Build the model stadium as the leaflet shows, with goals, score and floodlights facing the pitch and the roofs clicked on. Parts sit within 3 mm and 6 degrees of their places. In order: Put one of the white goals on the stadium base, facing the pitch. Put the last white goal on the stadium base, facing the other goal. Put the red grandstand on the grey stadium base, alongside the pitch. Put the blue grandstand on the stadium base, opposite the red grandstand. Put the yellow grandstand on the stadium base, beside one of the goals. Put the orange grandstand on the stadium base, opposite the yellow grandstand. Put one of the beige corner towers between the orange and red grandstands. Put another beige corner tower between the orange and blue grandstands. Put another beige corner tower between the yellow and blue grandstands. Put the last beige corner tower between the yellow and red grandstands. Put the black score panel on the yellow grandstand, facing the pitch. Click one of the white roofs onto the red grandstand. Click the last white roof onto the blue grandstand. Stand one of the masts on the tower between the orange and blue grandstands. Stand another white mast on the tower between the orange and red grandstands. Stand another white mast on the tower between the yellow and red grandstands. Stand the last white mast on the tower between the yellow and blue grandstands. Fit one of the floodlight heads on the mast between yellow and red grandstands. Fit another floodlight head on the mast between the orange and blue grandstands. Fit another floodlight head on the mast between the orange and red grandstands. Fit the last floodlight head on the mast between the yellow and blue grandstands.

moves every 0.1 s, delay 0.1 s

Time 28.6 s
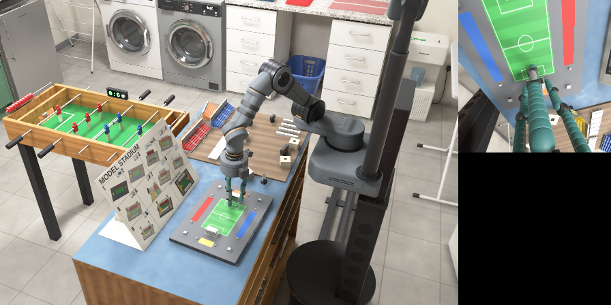C536 R502780561499600499400499493046e537665589

R501502500500500500500
R501502501
hold
R499500502
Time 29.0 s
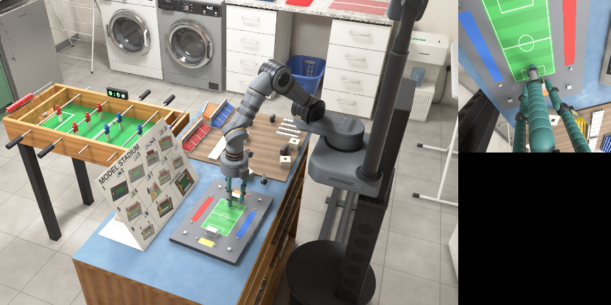C536 R503780561499600499400499493046e536665589

R498500501
hold
R498500500
R498500499
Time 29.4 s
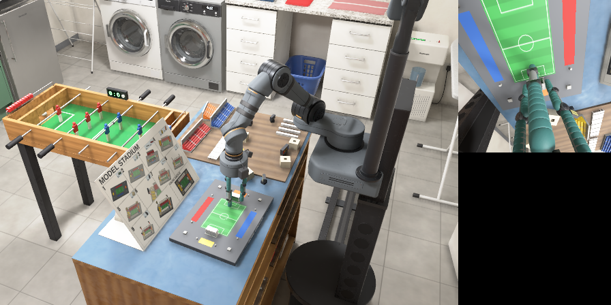C536 R502780561500600499400500493046e536666589

hold
R499500499
R500501500
R500502501
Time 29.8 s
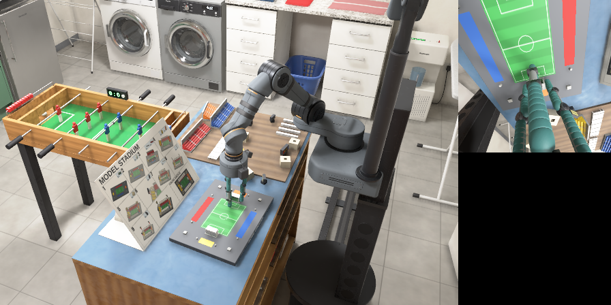C536 R502780561500600499400500493046e536666588

R500502501
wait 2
R500502500500500500514
R500502500500500500511
R500501500
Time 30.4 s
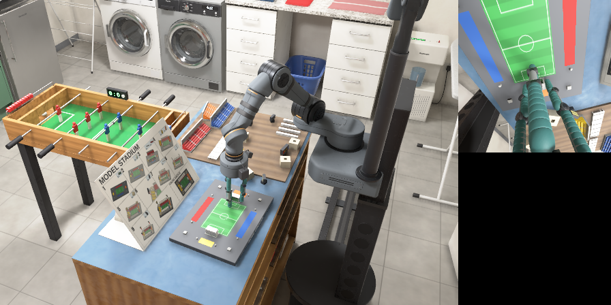C536 R502781561499600499400499493048e536666588

hold
hold
R500500500
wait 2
R500494500
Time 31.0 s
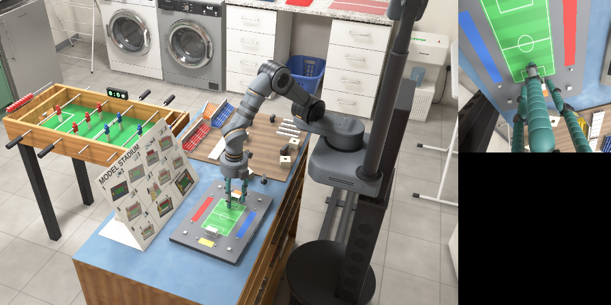C536 R502781561499600499400499493058e536666588

R500486501
R498477505
R495473512500501500503
R490475525500503500500
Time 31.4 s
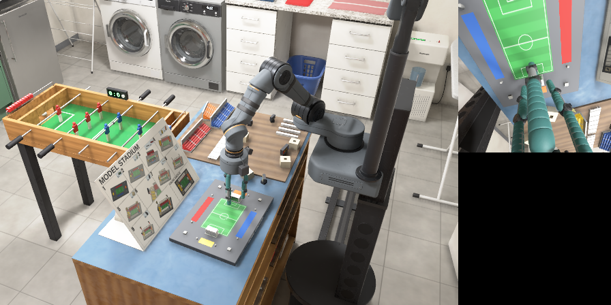C536 R502775562499600499400499493058e538663590

R485482537501505500506
R481488546501507499500
R479492550500507499503
R479494551500507500500
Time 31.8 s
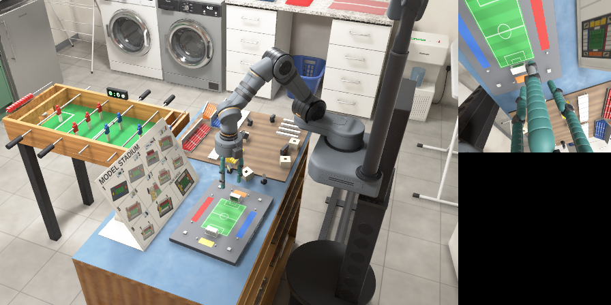C536 R496767576499600499400499500064e539659601

R479495552501507500504
R479495551501507500500
R479496551500507500504
R478497552500507500500
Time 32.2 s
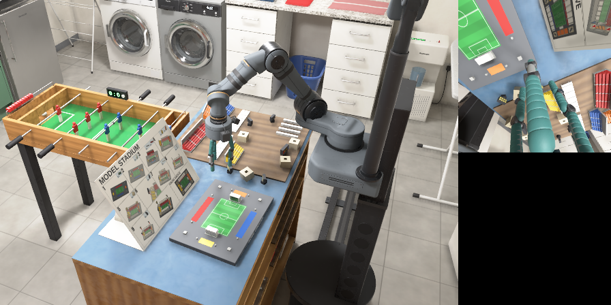C536 R487764599500600499400500510070e536660613

R478497552501507500503
R478497552501507501500
R479498551501507501504
R479499552501507501500
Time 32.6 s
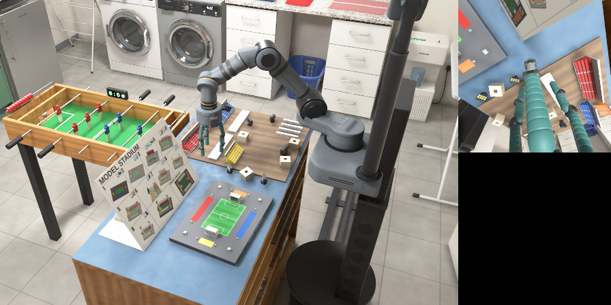C536 R478763621500600499402500520076e531663624

R478499552501507500503
R478500552500506500500
R478501551500506501504
R478502552501507501500
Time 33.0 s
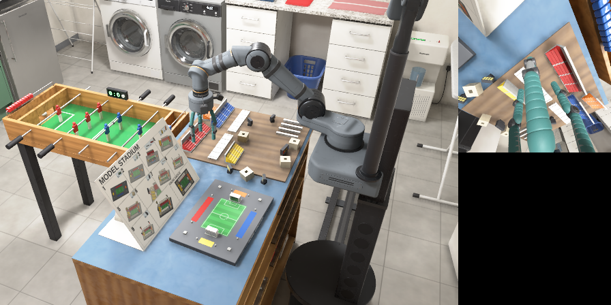C536 R469762644501600499405501530082e525671635

R478503549501507501500
R481507542501506501500
R485509532501504500500
R491509519501502500500
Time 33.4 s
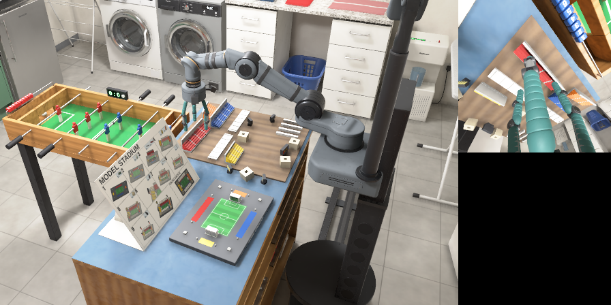C536 R461764665500600499408501540086e517685646

R495507508501501501500
R497503503
hold
hold
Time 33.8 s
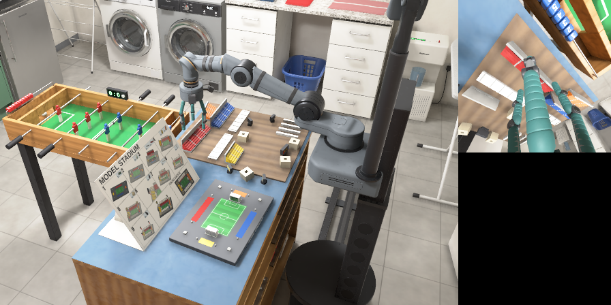C536 R459767670500600500409500541086e514693648

hold
hold
R500500500
hold
hold
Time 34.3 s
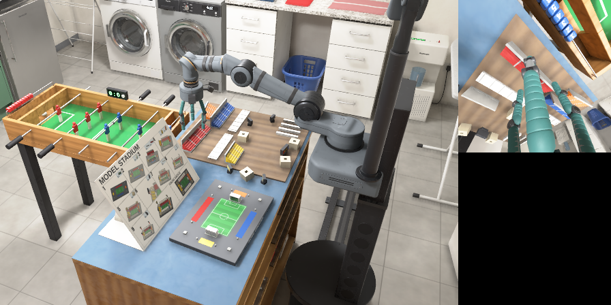C536 R459767670500600500409500541086e514693648

R501503500
R502508500
R502514501
R501519501
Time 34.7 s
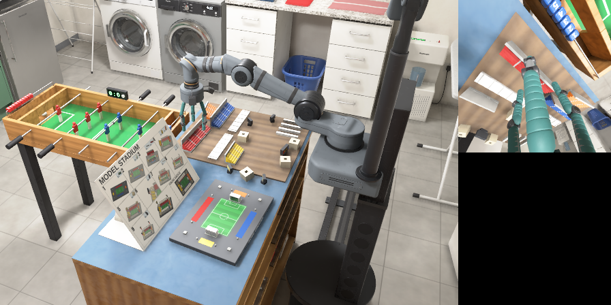C536 R459769670500600500409500541086e514693648

R500522500
R500524500
R500524500
R499521500
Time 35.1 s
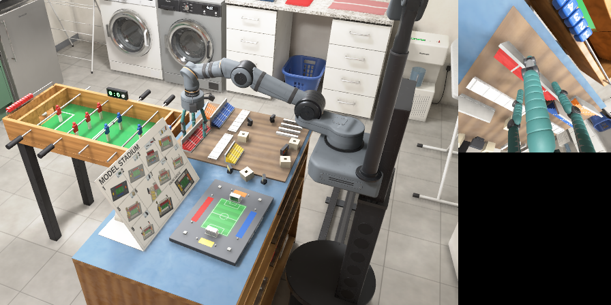C536 R460779670500600500409500541086e514695649

R500515500
R500509500
R500504500
hold
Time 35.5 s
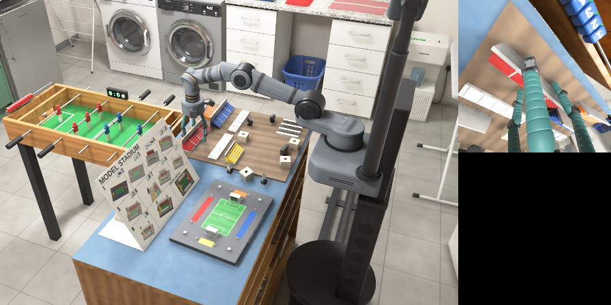C536 R460785670500600500409500541086e513697649

hold
R500500500500500500478
hold
hold
hold
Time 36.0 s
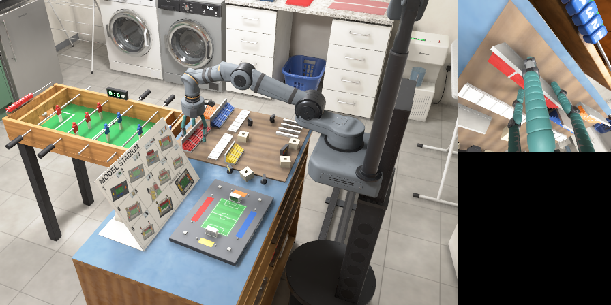C536 R460785670500600500409500541080e513697649

hold
hold
hold
R500500500500500500490
hold
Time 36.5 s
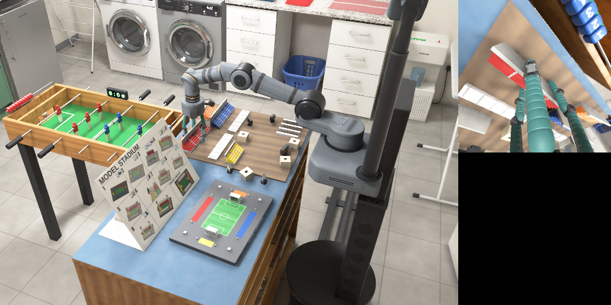C536 R460785670500600500409500541071e513697649

hold
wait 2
R501495499
R503488495
R508481486
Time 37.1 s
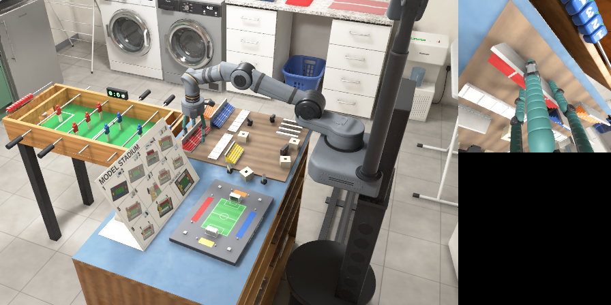C536 R460785670500600500409500541070e513697649

R515477475
R521479463
R525483456
R526487452499501499500e521468478
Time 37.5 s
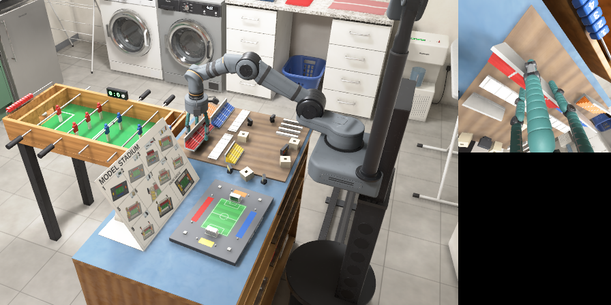C536 R465776660499600501409499541070e519682644

R525489451e520474478
R523491449
R520492448
R517494446
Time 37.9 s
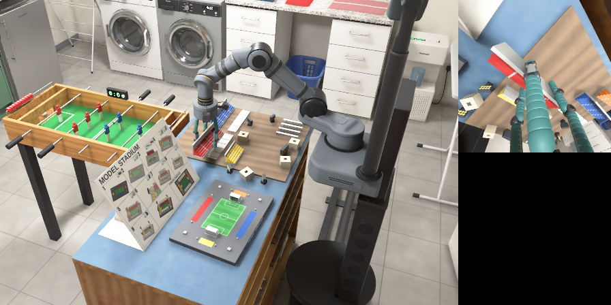C536 R475771639498600500409499542070e528669634

R515495446
R511496445
R507497445
R503498444
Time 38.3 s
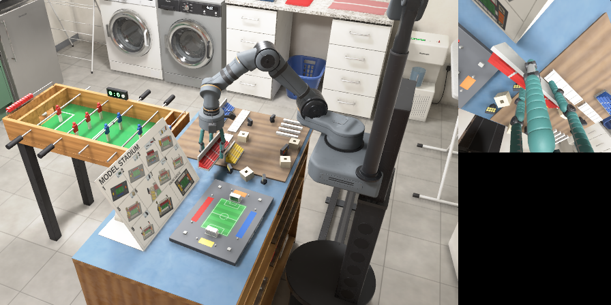C536 R481769616499600500409499542070e532664621

R500499444499501500500
R497501445
R494502445
R490503445
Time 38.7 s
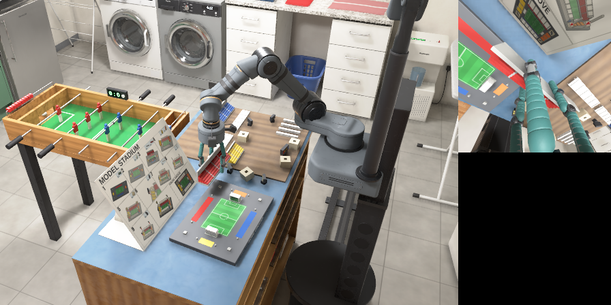C536 R481769592499600499410500543070e530664607

R488505446
R486507447
R485509449
R487513457
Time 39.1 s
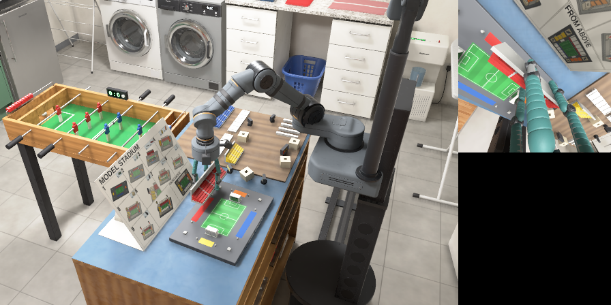C536 R476771568500600499410500543070e524670591

R490515468499500501500
R494512482
R497507493
R499503499
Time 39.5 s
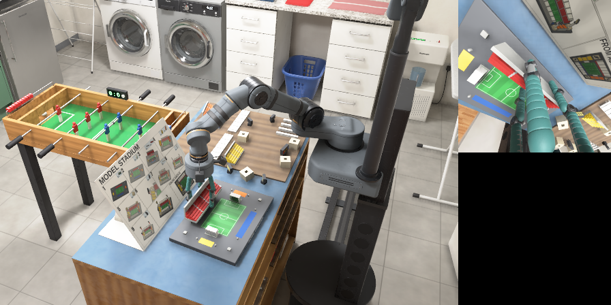C536 R472777554500600499410500543070e519678580

R500501500
hold
hold
hold
hold
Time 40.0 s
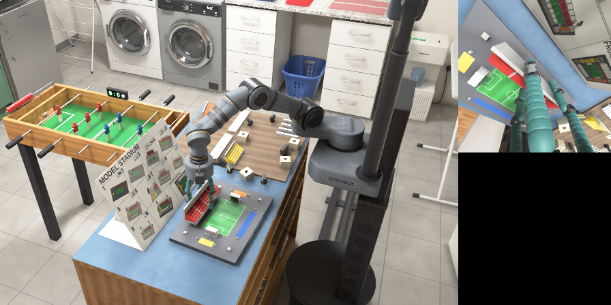C536 R472778553499600498410500543070e519679580

hold
R500501500
R500502501
R500504501
R500505502501500499500
R500505501
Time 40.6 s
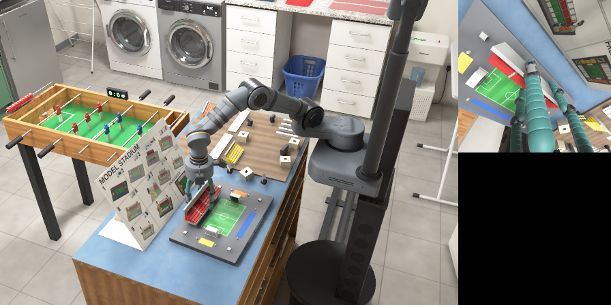C536 R472779554499600499410500543070e519679580

R499505500
R500505500
R500505500
R500505500
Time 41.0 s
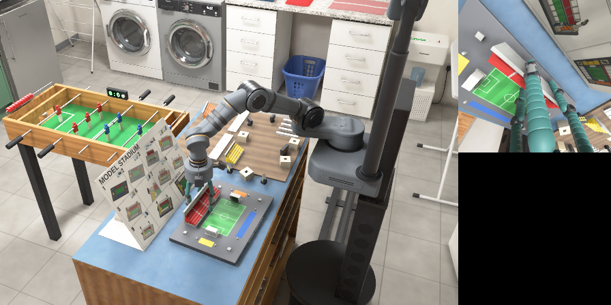C536 R472781554500600499410500543070e518681580

R500505500
R500503501
hold
hold
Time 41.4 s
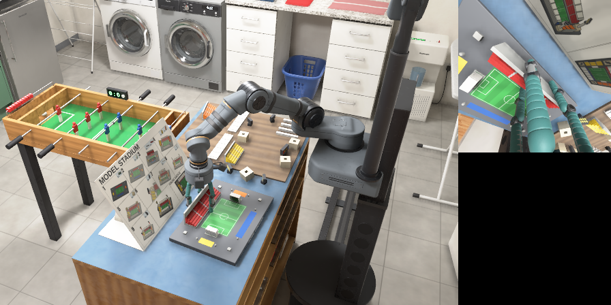C536 R472783554500600499410500543070e518682579

R500500500
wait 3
R499500500500500500514
R499500500500500500510
R500500500
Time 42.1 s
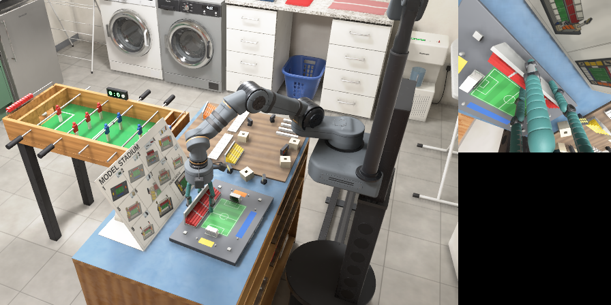C536 R472783554500600499410500543072e518682579

hold
hold
hold
R500495500
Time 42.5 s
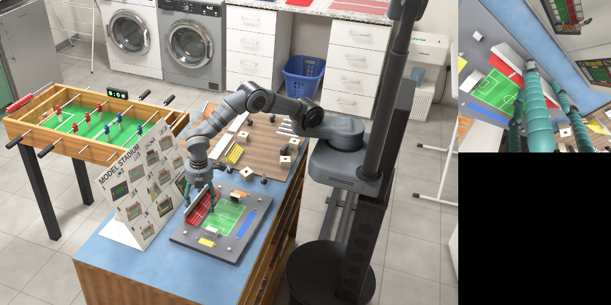C536 R472783554500600499410500543080e518682579

R500487500
R500476501
R500468504500501500497
R500467513500505500500
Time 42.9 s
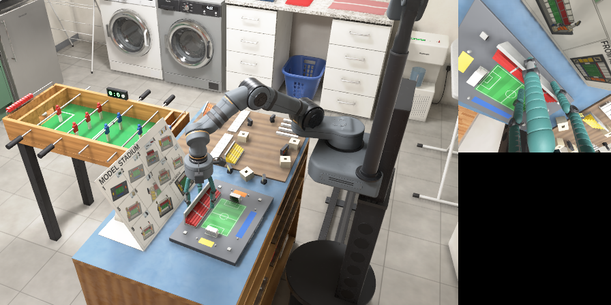C536 R472775554500600499410500543080e519679580

R500472523501509500495
R500481538501514500500
R500489549501518500496
R501494555501520500500
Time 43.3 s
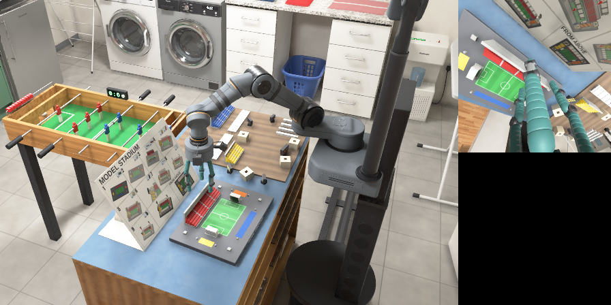C536 R472765566499600500418499557074e523671587

R501495556502520500495
R501496556502520500500
R500496555502521501495
R501497556502521501500
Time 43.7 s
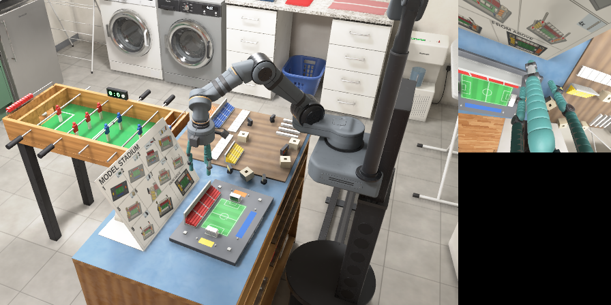C536 R472763590498600502439497579066e525666602

R502497556502520500496
R502497556501520500500
R502498556501520500495
R502498557502520500500
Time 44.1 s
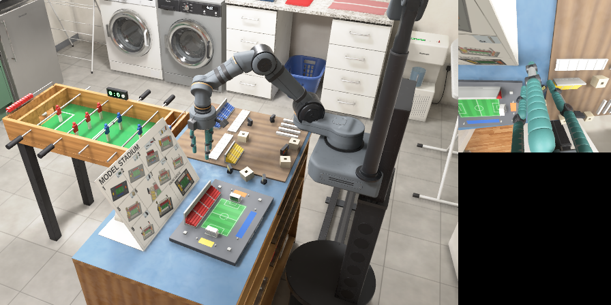C536 R473761615498600504466496594059e528664615

R502498556502521501495
R503499556502521501500
R504499556502520501495
R504499556502520500500
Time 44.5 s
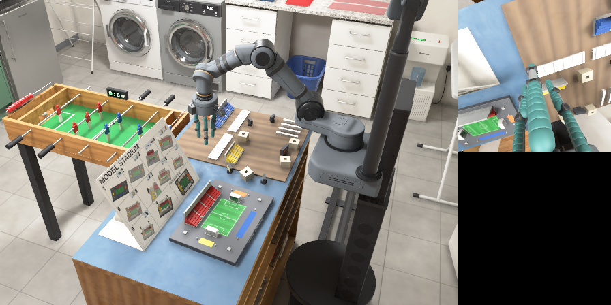C536 R475761639499600507497493600050e529664627

R504499556502520500495
R504500556502521501500
R504501556502521501496
R505501556502520501500
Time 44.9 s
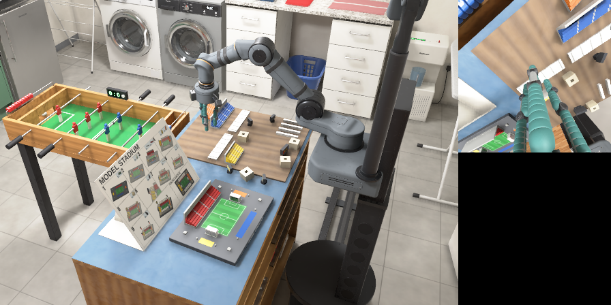C536 R477760663501600509528491596042e529666639

R505501556503520501495
R506501556503520501500
R506501555502520501495
R505502555502520501500
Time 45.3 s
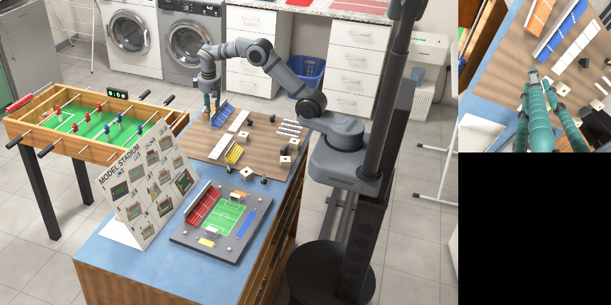C536 R479761684503599511552489585035e528673651

R505504554503520501497
R505507546503517501500
R504509536502512501500
R501509521501507501500
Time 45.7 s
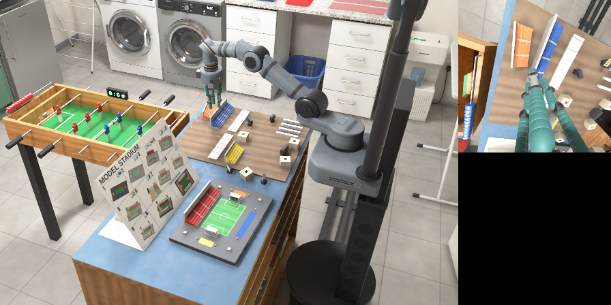C536 R482763708505599512576488564029e526685664

R500507510501503501500
R498503502
R499501500
R499500500
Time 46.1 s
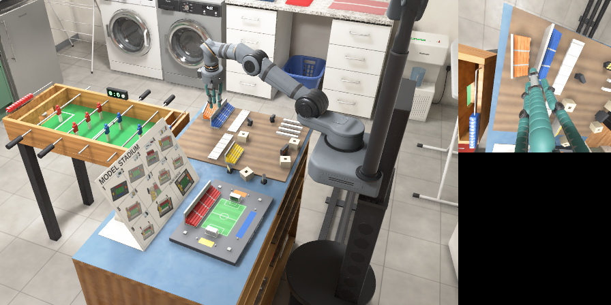C536 R483765712505599512579488561029e526691668

hold
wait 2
R501503501
R502507501
R503512502
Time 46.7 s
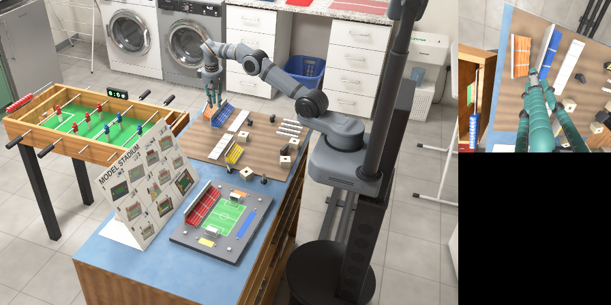C536 R483766713505599513578488561029e526691668

R502516502501500500500
R501519501
R500519500
R500515500
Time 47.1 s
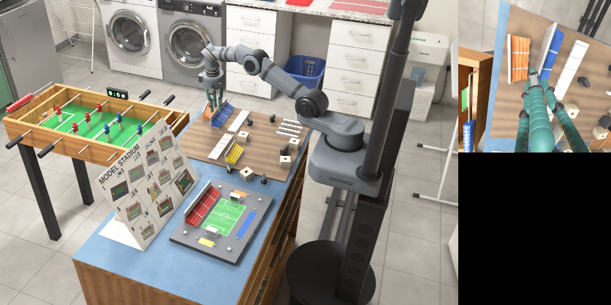C536 R484771713505599513578488561029e526691668

R500509500
R500503500
R500501500
hold
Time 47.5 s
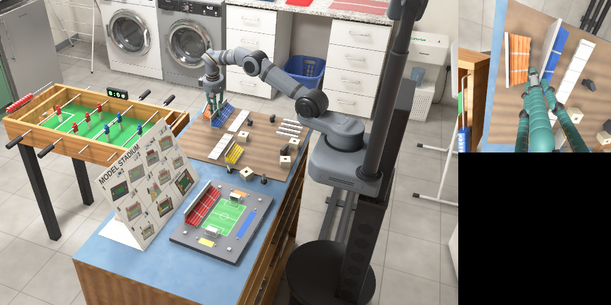C536 R484777713505599513578488561029e526692668

hold
R500501500500500500478
hold
hold
hold
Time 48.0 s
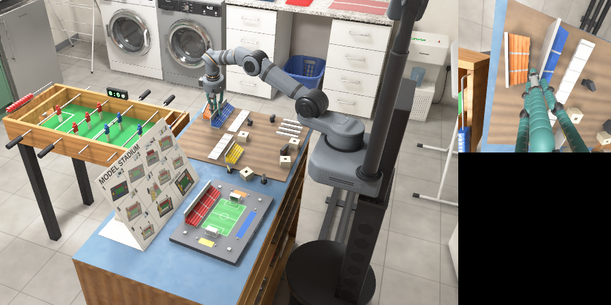C536 R484777713505599513578488561024e526692668

hold
hold
hold
hold
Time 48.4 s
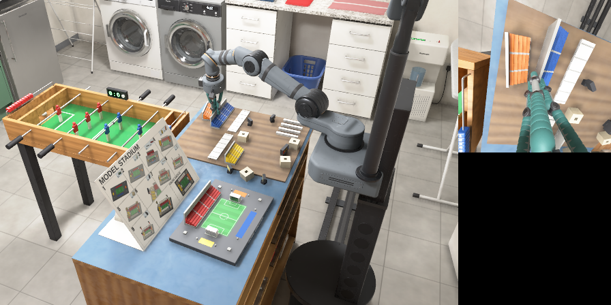C536 R484777713505599514578488561012e526692668

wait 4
R500495498500499500500
R500488494500497500500
R500480484499490500500
R502475471498482499500
R504476459498474499500
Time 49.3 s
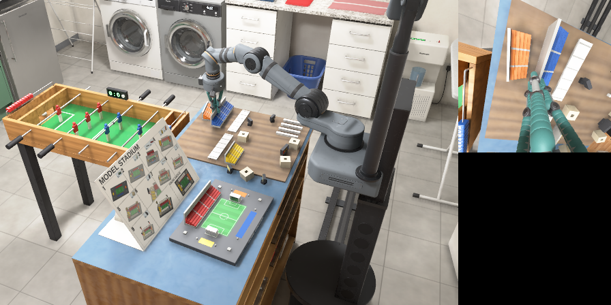C536 R484772710504599513574488566012e527686666

R505480450498469499500e517459474
R506484445498467499500
R507486445498466498500
R507489445498467498500
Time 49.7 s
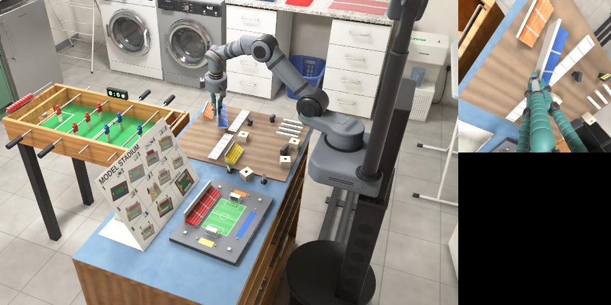C536 R485763690499599513539489592012e534669654

R507491444498467498500
R509492444498468498500
R510492444498469499500
R510494444499470499500
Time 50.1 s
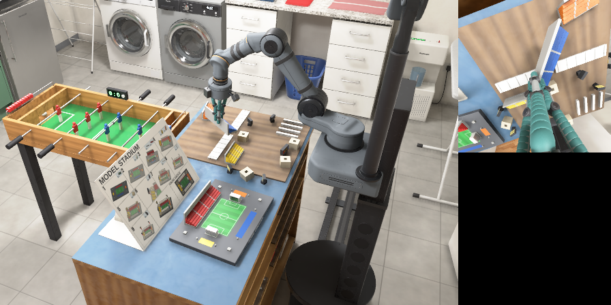C536 R488759666495599510490490599012e541658642

R510495444499470499500
R511495444499471499500
R512496444499472499500
R513497445499473499500
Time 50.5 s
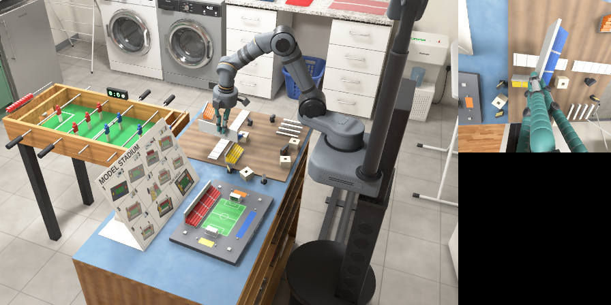C536 R492757642492599506448491585012e548653632

R514498445499473500500
R514499445499474500500
R514499445499474500500
R514499445499474500500
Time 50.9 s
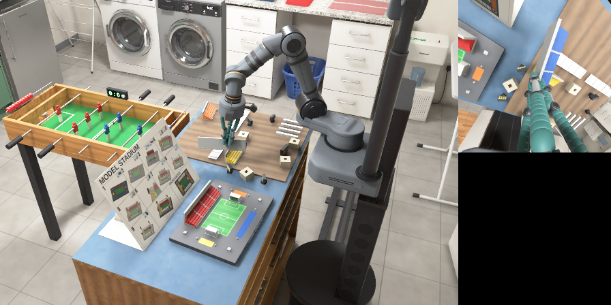C536 R498756618490599502419490558012e554649623

R515499445499475500500
R516500445499476500500
R517501446499476500500
R516502446499477501500
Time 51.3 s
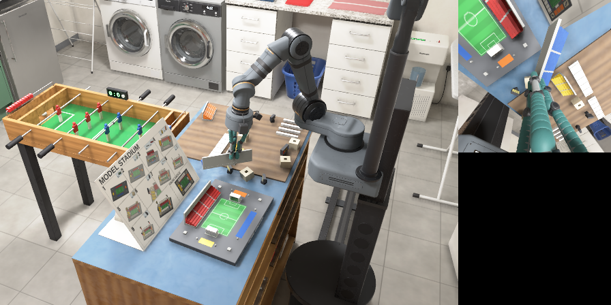C536 R504756594489599497403490523012e556648614

R516502446499477501500
R517503445499477501500
R517503445498477500500
R517505446498477500500
